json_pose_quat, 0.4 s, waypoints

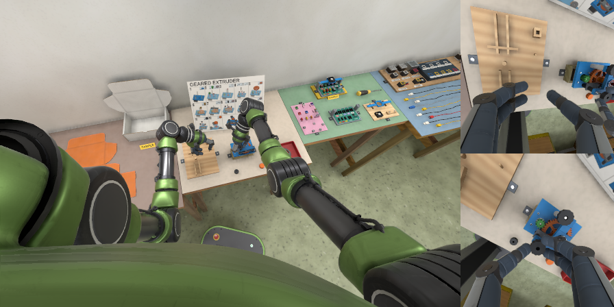R 548 68 130, 1 -2 -100, 91 -41 1, 16, tips 0 -18 145, 12 15 146, -12 15 146. L 492 231 137, 11 -22 -97, 43 -87 24, 29, tips 0 24 145, 12 -23 146, -12 -23 146. Base. Head 13 63. Camera 96 16 962, 44 10 -89, 22 -98 0
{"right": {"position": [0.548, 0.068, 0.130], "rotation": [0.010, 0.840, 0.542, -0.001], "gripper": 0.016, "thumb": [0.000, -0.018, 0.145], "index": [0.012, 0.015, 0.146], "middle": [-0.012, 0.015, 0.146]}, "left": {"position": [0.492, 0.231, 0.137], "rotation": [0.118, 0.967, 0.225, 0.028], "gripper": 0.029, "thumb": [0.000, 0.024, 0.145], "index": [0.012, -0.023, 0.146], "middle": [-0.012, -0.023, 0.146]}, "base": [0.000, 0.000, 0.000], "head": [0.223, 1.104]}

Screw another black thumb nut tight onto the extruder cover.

{"right": {"position": [0.547, 0.068, 0.125], "gripper": 0.001, "thumb": [0.000, -0.010, 0.143], "index": [0.012, 0.008, 0.144], "middle": [-0.012, 0.008, 0.144]}, "left": {"thumb": [0.000, 0.024, 0.146], "index": [0.012, -0.023, 0.147]}}
